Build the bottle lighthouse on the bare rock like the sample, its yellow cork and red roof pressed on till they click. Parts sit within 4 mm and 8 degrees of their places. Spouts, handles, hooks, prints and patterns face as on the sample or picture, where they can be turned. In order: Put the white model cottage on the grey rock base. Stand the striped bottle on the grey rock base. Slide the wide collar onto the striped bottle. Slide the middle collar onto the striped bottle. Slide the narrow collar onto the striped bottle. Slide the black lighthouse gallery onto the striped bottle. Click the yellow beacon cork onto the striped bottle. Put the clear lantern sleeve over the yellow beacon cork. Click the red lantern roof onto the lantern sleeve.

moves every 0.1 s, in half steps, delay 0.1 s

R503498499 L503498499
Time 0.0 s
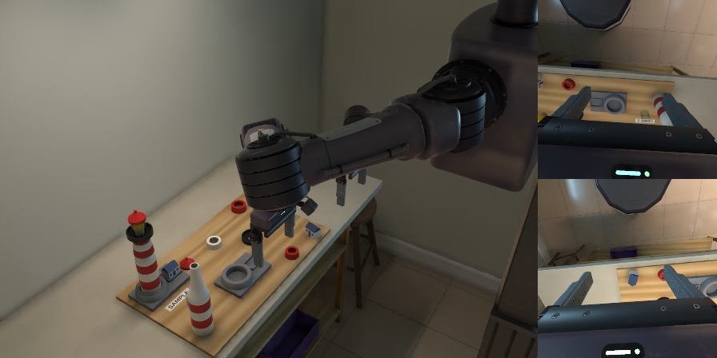C534 R548705531500600500442500419110e637668520 L495698468500600500442500419110e497601400

B502499496
B505497487
R502500504 B511494474
B516491462
L502500508 B521488451
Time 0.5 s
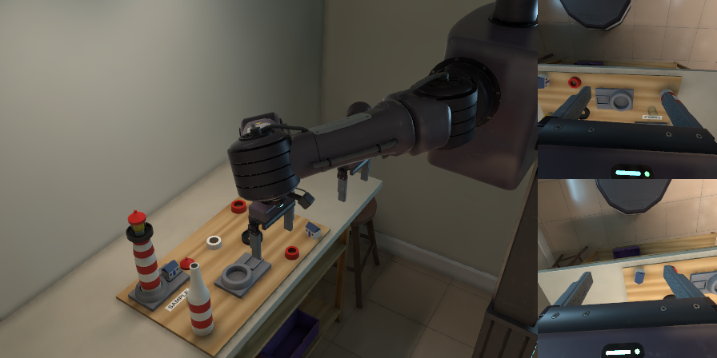C534 R551705537500600500438500422110e637668522 L494698477500600501438501422110e493601407

B524485442
B527483434
B529482429
B530481427
B530480426
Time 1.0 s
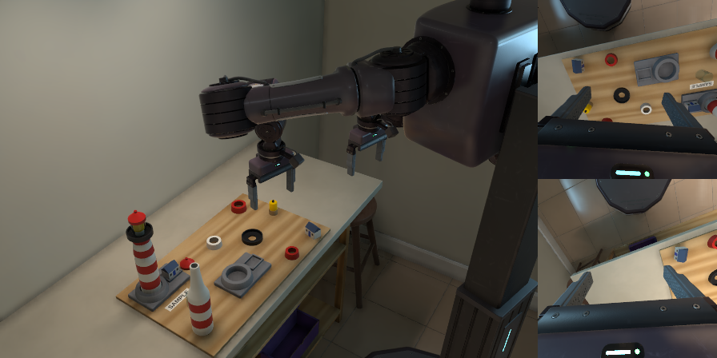C534 R565705567500600500420500439110e645668529 L495698522500600500420501439110e478601452

B529481428
B528483432
B526485438
B522486446
B518489456
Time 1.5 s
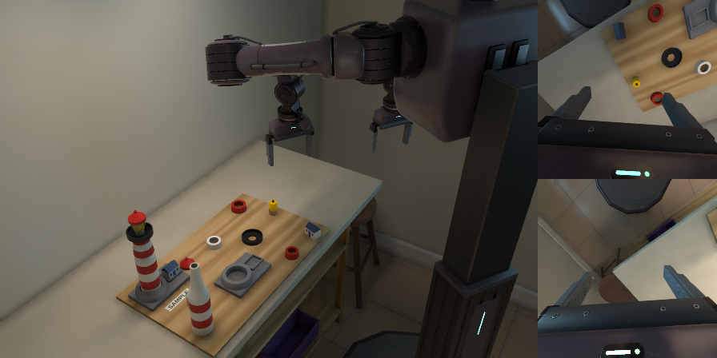C534 R587705594500600500407500462110e656668536 L509698569500600500407500462110e474601506

B513492467
B508495479
hold
hold
hold
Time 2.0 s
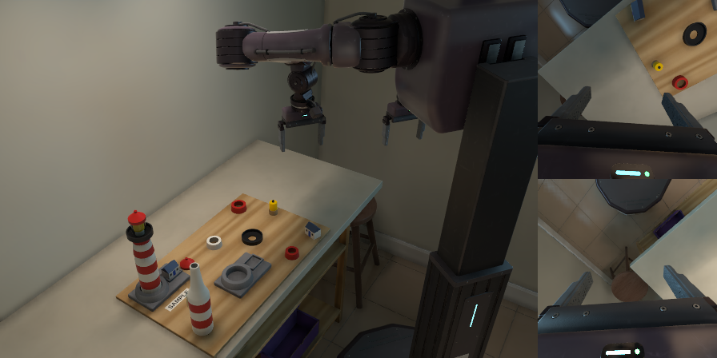C534 R597705601500600500404500470110e661668538 L517698583500600500404500470110e476601527

hold
hold
hold
hold
hold
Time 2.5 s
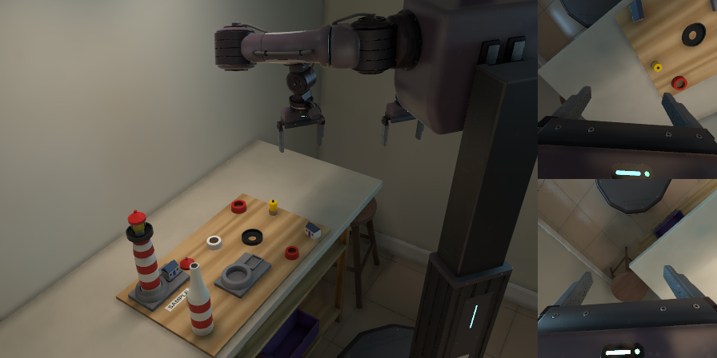C534 R597705601500600500405500470110e660668538 L516698582500600500405500470110e476601527

hold
L504492491
L506488483500498500460
L509508468500494500460
L513536451500490500460
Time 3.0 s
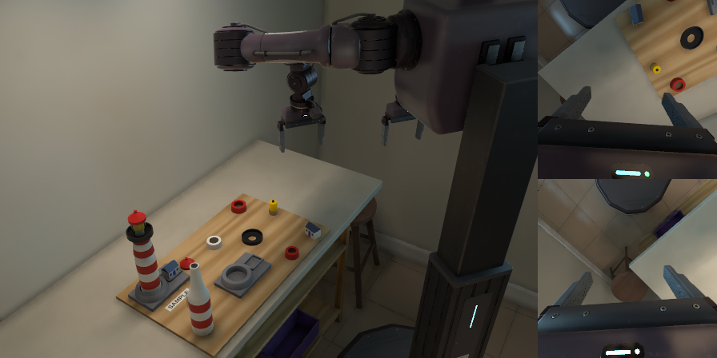C534 R597705600500600500405500470110e660668538 L517697580501600500405501469110e476600526

L514558438500486500500
L517568430500484500460
L517570425500480500460
L516570427500478500500
L517572430500478500500e502522482
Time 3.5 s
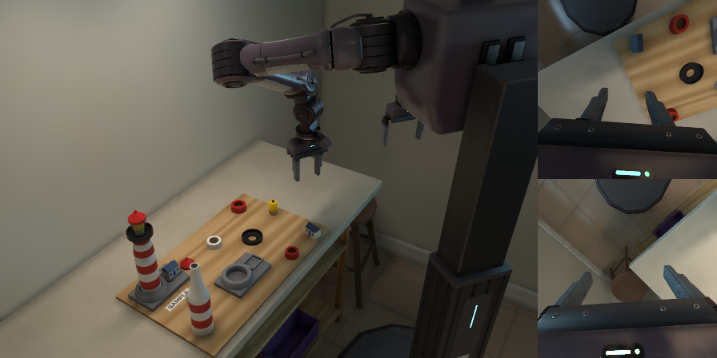C534 R597705600500600500405500470110e660668538 L520715562501600500411500454051e475606518

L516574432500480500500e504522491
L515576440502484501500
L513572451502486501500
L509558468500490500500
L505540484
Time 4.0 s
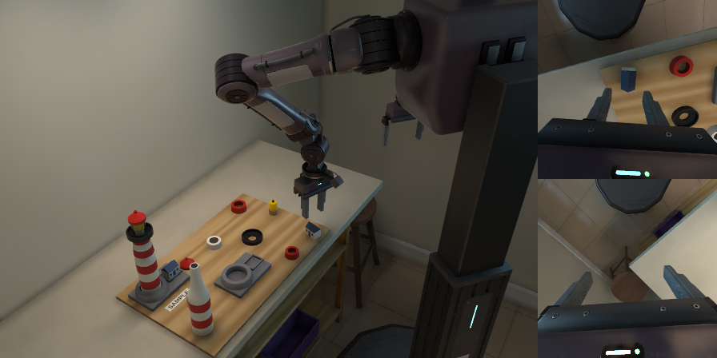C534 R597705601500600500405500470110e660669538 L524736546500600500420500440047e476614515

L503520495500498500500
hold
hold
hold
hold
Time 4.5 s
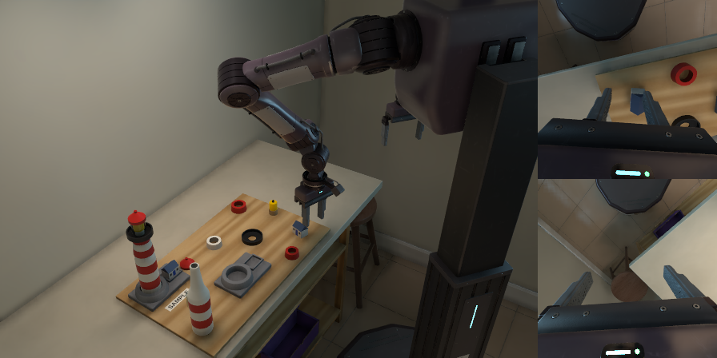C534 R597705601500600500405500470110e660669538 L524740545500600499421500439047e477617516

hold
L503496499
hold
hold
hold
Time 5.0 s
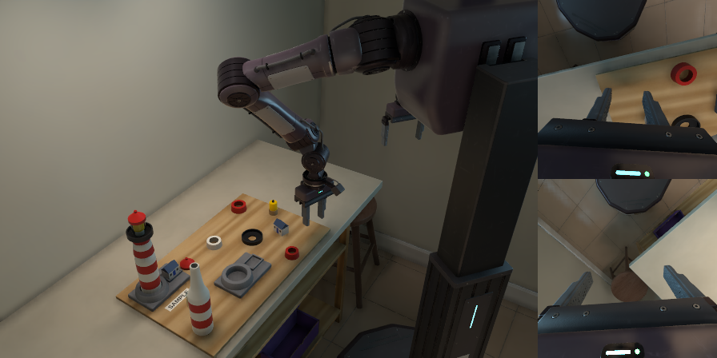C534 R597705601500600500405500470110e660669538 L524739545500600500421500439047e477616516

L493490500
L479482503
L454482508
L432490513500498500500
L423500516
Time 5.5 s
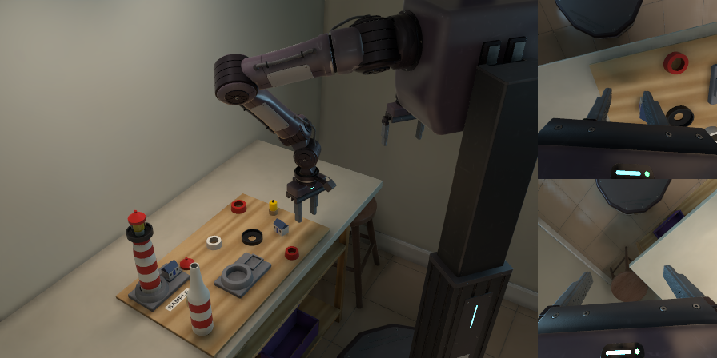C534 R597705601500600500405500470110e660669538 L516736546500600500421500439047e476613513

L428506515500498500500
L450512511e499494504
L474516507
L492512505502500501500
hold
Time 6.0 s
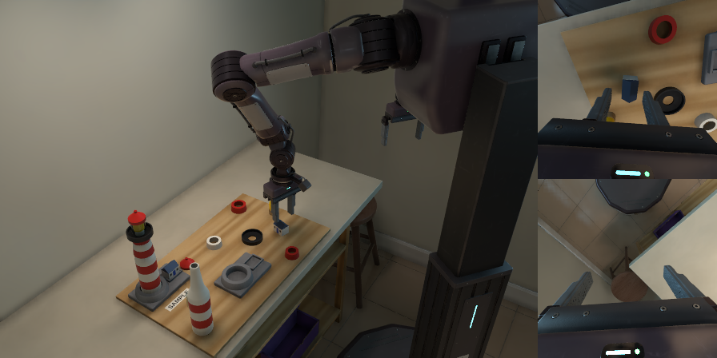C534 R597705601500600500405500470110e660668538 L502739550500600500422500438047e475610511

L502498497
hold
hold
hold
L497522501500498500500
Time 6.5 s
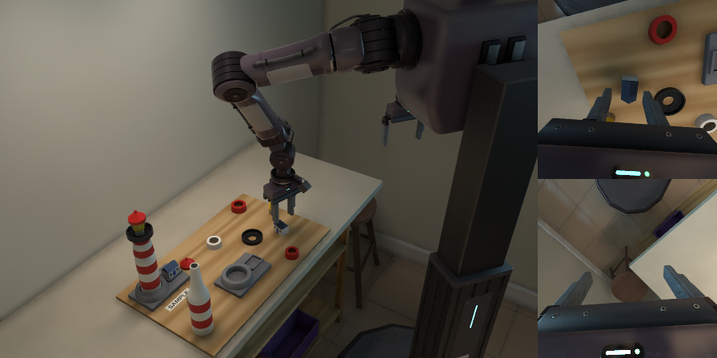C534 R597705600500600500405500470110e660668538 L502740550500600500422500438047e475611511

L492544502
L494548498500498500500
L498538499
L503520499
hold
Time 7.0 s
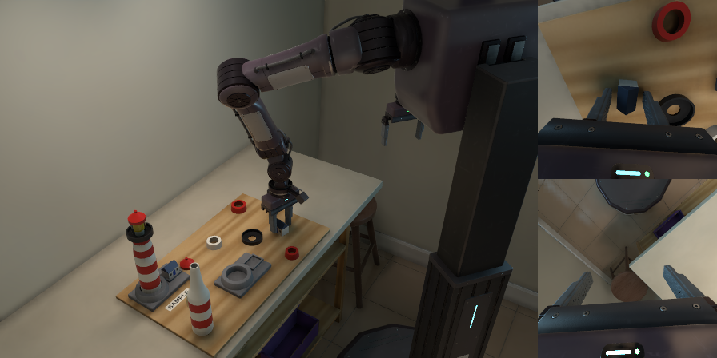C534 R596705601500600500405500470110e660668538 L500750550500600500423500437047e477616515

hold
L501498498500500500477
hold
hold
hold
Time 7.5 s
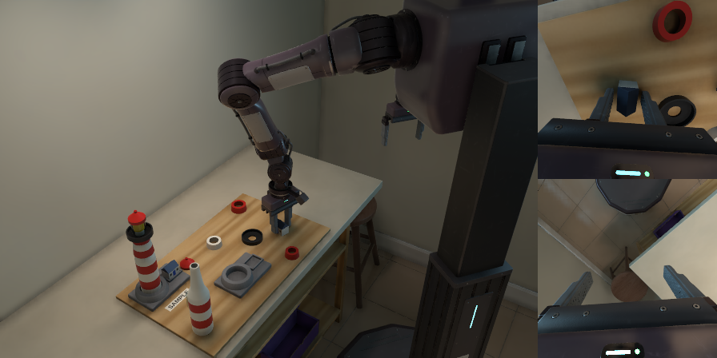C534 R597705600500600500405500470110e660668538 L500750550500600500423500437035e478617516

hold
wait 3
L501484496500506500500
L498470492500512500500
L493464481500518500500
L488466471500526500500
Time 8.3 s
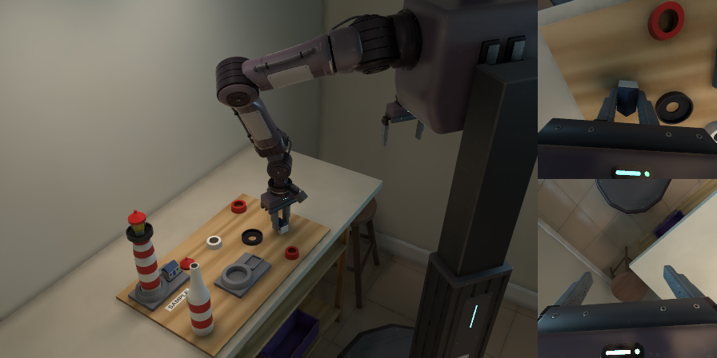C534 R597705601500600500405500470110e660668538 L500747549500600500420500440029e477615514

L484474466500532500500
L481482464500534500500
L481486464500536500500
L483490463500536500500
L485492464500536500500
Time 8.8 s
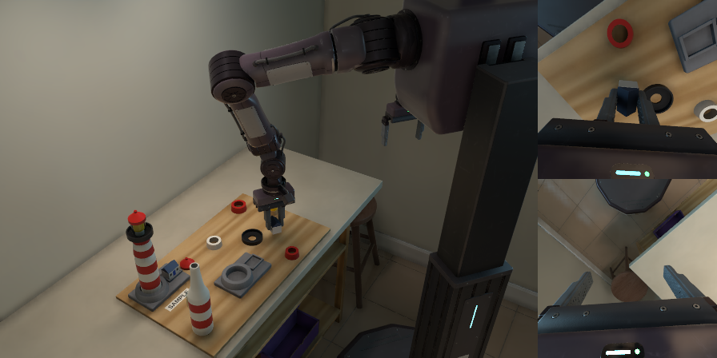C534 R597705600500600500405500470110e660668538 L495741540501600500406500467029e475608504

L484492466500536500500
L482494465500536500500
L483496463500536500500
L485494464502536501500
L484494466502536501500
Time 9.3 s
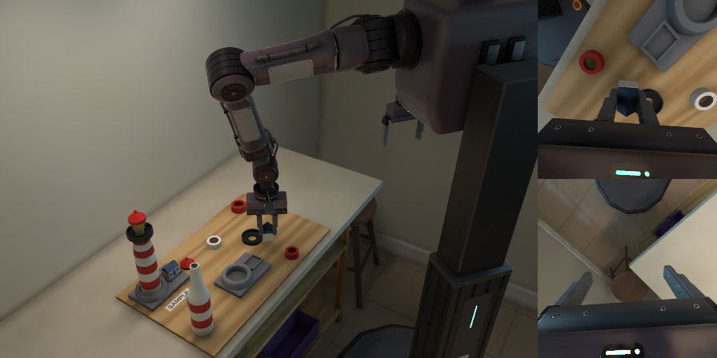C534 R597705601500600500405500470110e660668538 L490739531501600500400501501029e475604497

L482494465500536500500
L481494464500536500500
L480494461500536500500
L480496458499536502500
L481500459500534500500
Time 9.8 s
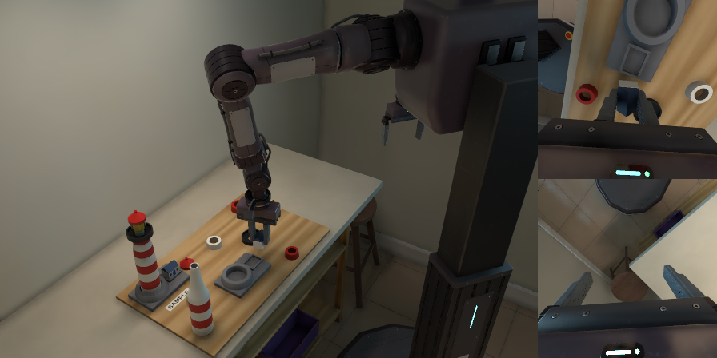C534 R597705601500600500405500470110e660668538 L484738521501600500406501535029e476600490

L482504462500528500500
L487510472502520501500
L495514482500514500500
L498508492
L501502498
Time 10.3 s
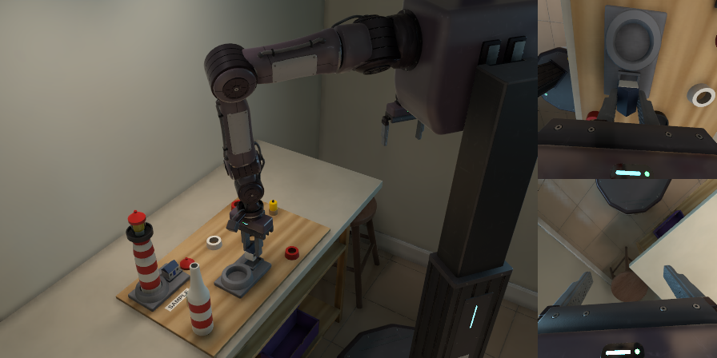C534 R597705600500600500405500470110e660668538 L480741512501600500418500557029e476599488

hold
hold
L501506498
L501514498502502501500
L503516499
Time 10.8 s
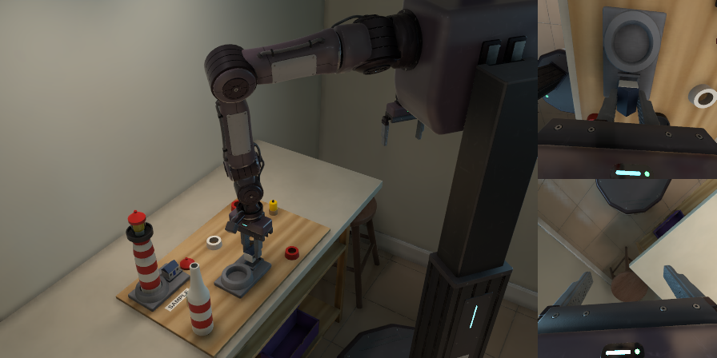C534 R597705600500600500405500470110e660668538 L480742512501600500418501557029e476600489

L503514499
L501514498
L502514497
hold
L501510498498500499500
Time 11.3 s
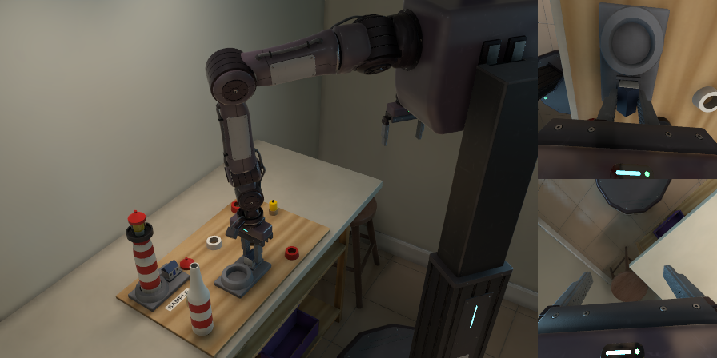C534 R597705601500600500405500470110e660668538 L480745512500600501418499558029e476603492

hold
hold
L501496498
L501486498
L503484499
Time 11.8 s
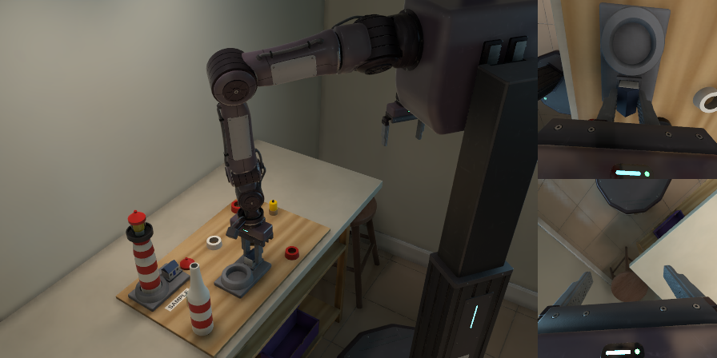C534 R597706601500600500405500470110e660668538 L480745512500600500418500558029e476603492

hold
hold
hold
L501500498496500495500
L501504498490498489500
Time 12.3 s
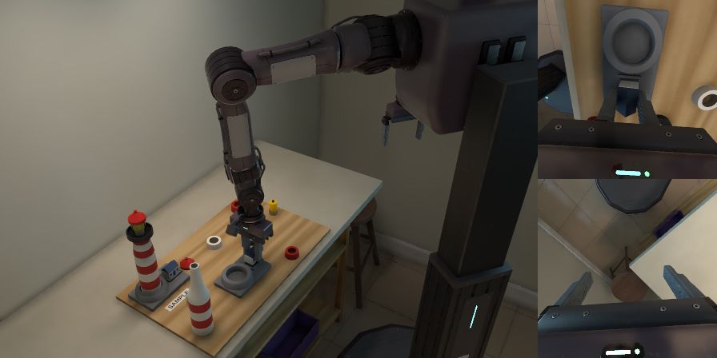C534 R597705600500600500405500470110e660668538 L480744512500600500418500558029e476601491

L500506500494498491500
L502510501
L504512498
L504510498
L502512497
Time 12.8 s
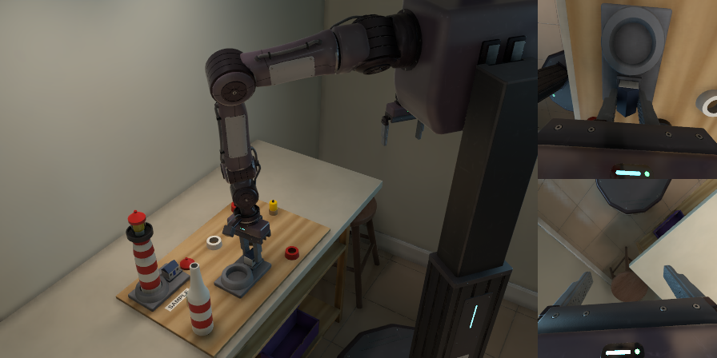C534 R597705601500600500405500470110e660668538 L480745512506600496418507557029e475603493

hold
hold
L502500497
L504488498
L504486498
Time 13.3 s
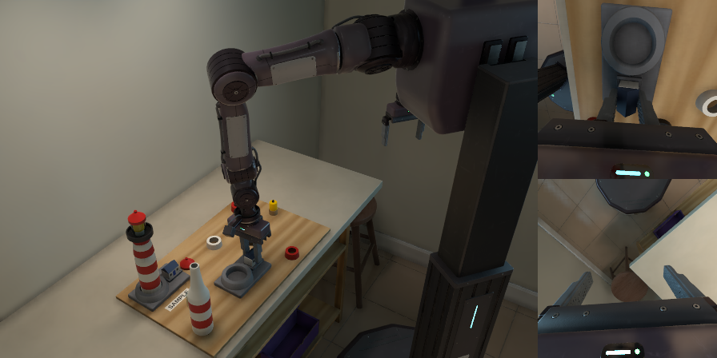C534 R597706601500600500405500470110e660668538 L480745512506600496418507557029e475603493

hold
hold
hold
L502500501
L500502500500502500500
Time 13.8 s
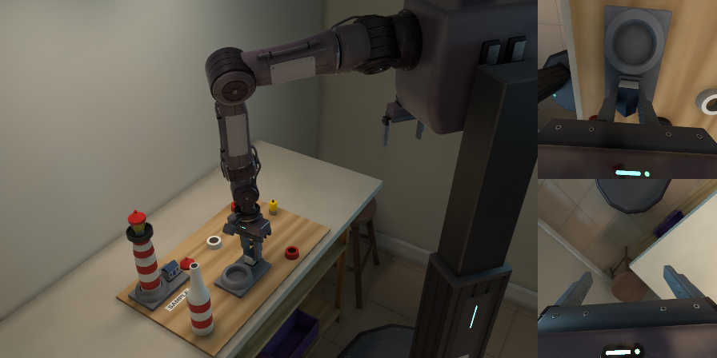C534 R597705600500600500405500470110e660668538 L480744512506600496418507557029e475602492

L501506498
L502510497
L504512498
L504510498
hold
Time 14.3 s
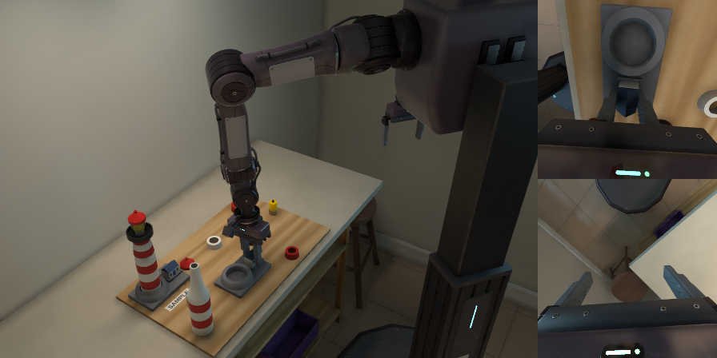C534 R597705600500600500405500470110e660668538 L480746512506600496419507558029e475604494

L501500498
hold
hold
L503498499500500500514
hold
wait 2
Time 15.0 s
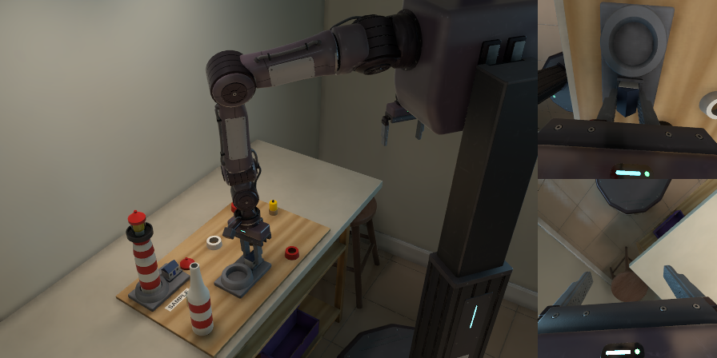C534 R597705600500600500405500470110e660668538 L480747512506600496419508558033e475605495

hold
hold
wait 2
L501480498
L501460498
L498440492
